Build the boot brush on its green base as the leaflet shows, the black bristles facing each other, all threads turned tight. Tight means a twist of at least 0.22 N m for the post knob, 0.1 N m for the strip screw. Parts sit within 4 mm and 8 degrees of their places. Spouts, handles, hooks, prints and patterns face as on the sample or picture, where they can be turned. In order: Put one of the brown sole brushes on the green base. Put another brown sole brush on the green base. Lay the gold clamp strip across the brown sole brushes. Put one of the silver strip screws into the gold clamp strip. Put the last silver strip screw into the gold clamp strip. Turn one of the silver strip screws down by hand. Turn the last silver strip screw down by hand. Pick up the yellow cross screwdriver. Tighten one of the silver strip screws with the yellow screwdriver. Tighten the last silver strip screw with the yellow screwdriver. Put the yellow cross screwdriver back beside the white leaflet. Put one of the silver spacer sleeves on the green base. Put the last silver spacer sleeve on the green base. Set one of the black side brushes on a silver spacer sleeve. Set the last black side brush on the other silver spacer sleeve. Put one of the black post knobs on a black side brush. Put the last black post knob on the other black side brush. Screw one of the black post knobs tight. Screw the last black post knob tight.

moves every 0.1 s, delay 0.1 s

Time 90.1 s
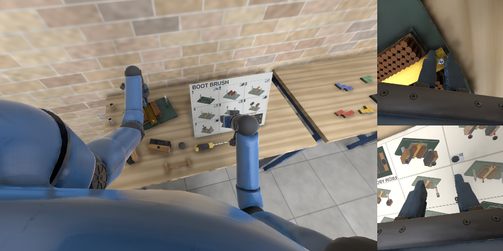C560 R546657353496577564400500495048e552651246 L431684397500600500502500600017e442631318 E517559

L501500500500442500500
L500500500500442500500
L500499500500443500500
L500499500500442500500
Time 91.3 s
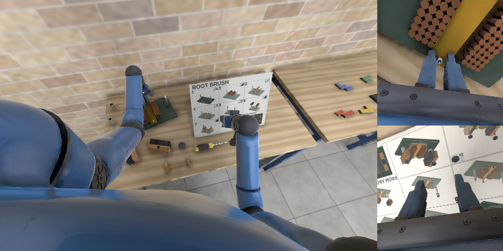C560 R546657353496577564400500495048e552651245 L431684397500600499451499413017e442630318 E517559

L499499499500442500500
L500500500501442500500
L500500500501443500500
L500500499500443500500
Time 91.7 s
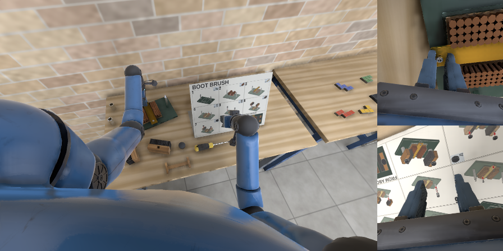C560 R546657353496577564400500495048e552651245 L431684397500600500537500407017e442631318 E517559

L500500499500442500500
L501500500500442500500
L501499500500447500483
L500499500500467500500
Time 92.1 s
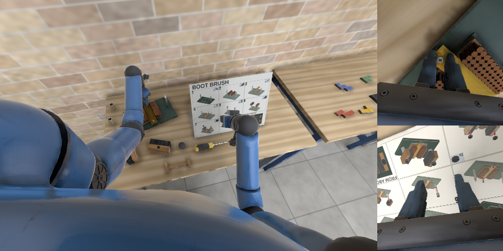C560 R546657353496577564400500495048e552651246 L431684397500600500591500460017e442631318 E517559

L500500500500488500500
hold
hold
hold
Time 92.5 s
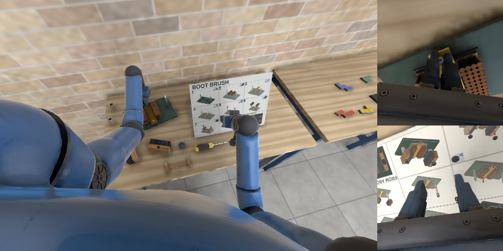C560 R546657353496577564400500495048e552651246 L431684397500600500599500489009e442631318 E517559

L500499500500505500500
L500499500500525500500
L500500500500546500500
L500500500500556500500
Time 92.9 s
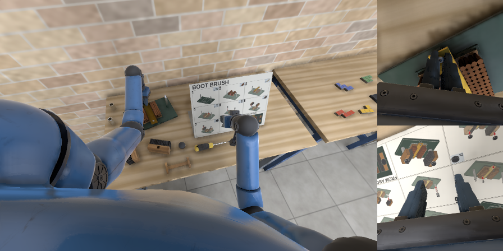C560 R546657353496577564400500495048e552651245 L431684397500600500593500462009e442631318 E517559

L500500500500557500500
L500500499500558500500
L501500499500558500500
L501500499499557500500
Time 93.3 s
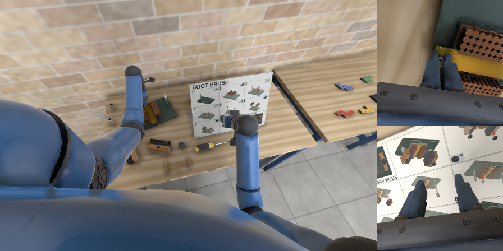C560 R546657353496577564400500495048e552651245 L431684397500600500530500405009e442631318 E517559

L501500499499558500500
L501500499500558500500
L501500498500558500500
L501500498499557500500
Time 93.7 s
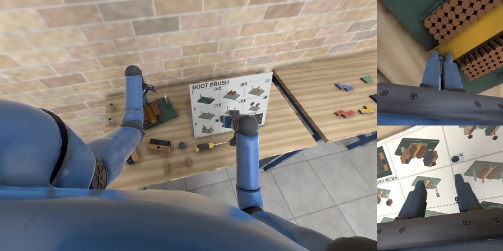C560 R546657353496577564400500495048e552651245 L431684397500600501445500416009e442631318 E517559

L501500498499557500500
L500500498499558500500
L500500498499558500500
L500500498499558500500
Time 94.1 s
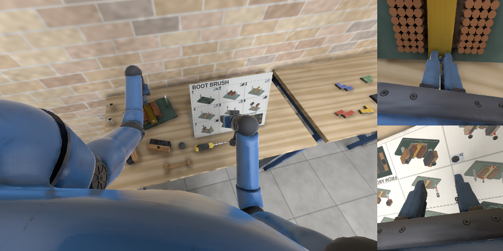C560 R546657353496577564400500495048e552651245 L431684397500600501402500479009e442630318 E517559

L500500498499557500500
L500500498500557500500
L499500498500558500500
L499500498500558501500
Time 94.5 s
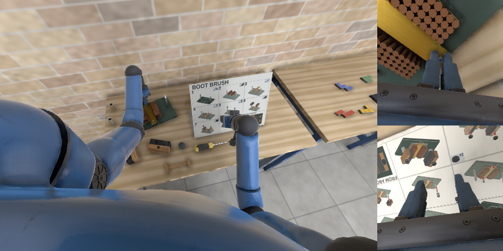C560 R546657353496577564400500495048e552651245 L431684397500600501429500570009e442630318 E517559

L499500498500557501500
L499500498500557500500
L499500498499558500500
L499500499500558501500
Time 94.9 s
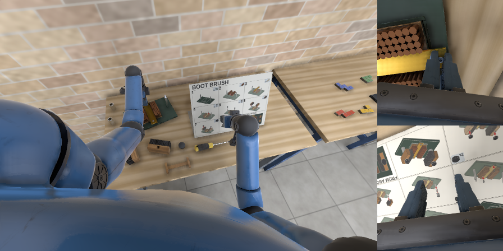C560 R546657353496577564400500495048e552651245 L431684397500600501498499600009e442631318 E517559

L499500499500557501500
L499500499500557500500
L499500499500554500510
L499500500500534500509
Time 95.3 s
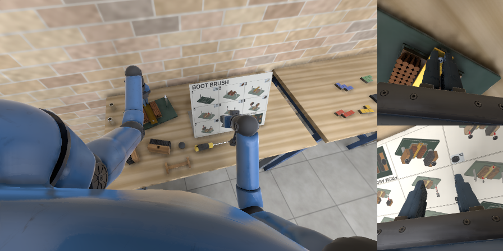C560 R546657353496577564400500495048e552651245 L431684397500600500582500557009e442631318 E517559

hold
hold
hold
hold
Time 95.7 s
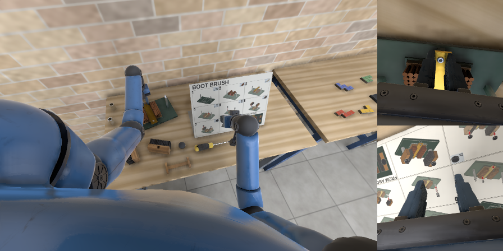C560 R546657353496577564400500495048e552651246 L431684397500600500592500539018e442630318 E517559

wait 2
L500500500500476500500
L500500500500451500500
L500500499500443500500
L500500499500443500500
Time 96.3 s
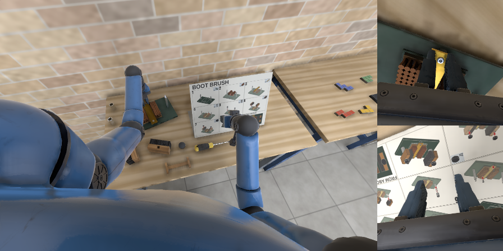C560 R546657353496577564400500495048e552651245 L431684397500600500563500577018e442631318 E517559

L500500500500443500500
L500500500500442500500
L500500500500442500500
L500500500500442500500
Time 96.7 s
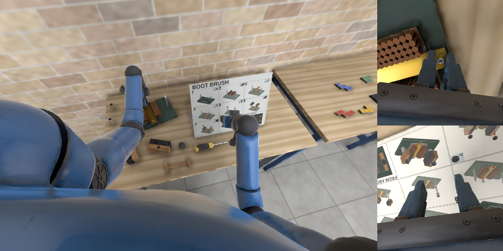C560 R546657353496577564400500495048e552651246 L431684397500600500480500598018e442631318 E517559

L500499500500443500500
L500499500500443500500
L500500500500442500500
L500500500500442500500
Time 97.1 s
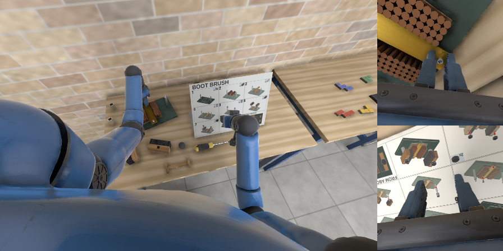C560 R546657353496577564400500495048e552651245 L431684397500600500418500557018e442631318 E517559

L500499500500442500500
L500499500500443500500
L500500500500443500500
L500500500500442500500
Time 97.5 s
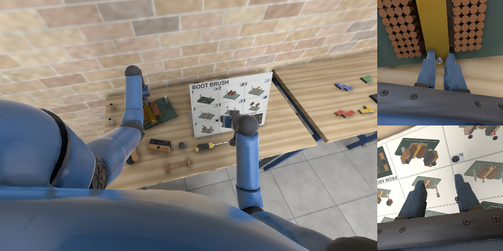C560 R546657353496577564400500495048e552651246 L431684397500600500404500472018e442630318 E517559

L500499499500442500500
L500499499500443500500
L500500500500443500500
L500500500500442500500
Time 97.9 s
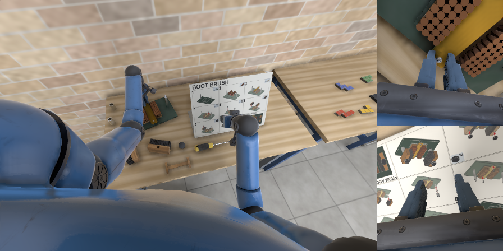C560 R546657353496577564400500495048e552651245 L431684397500600500461500408018e442630318 E517559

L500499500500442500500
L500499500500443500500
L500500500500443500500
L500500500500442500500
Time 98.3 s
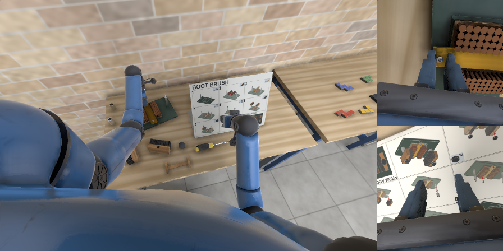C560 R546657353496577564400500495048e552651245 L431684397500600500556499417018e442630318 E517559

L500499500500442500500
L500499500500446500482
L500500499500467501500
L500500499500489501500
